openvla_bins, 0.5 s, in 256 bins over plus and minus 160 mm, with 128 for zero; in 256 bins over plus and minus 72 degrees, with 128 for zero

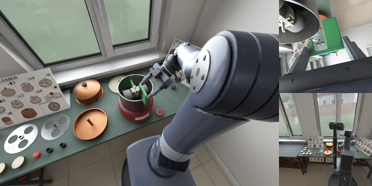R 29 -15 522, -69 63 36, 38 74 -56, 74. Base. Camera 719, 0 -61 -79

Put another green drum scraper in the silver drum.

128 157 161 128 127 127 143 128 128 128
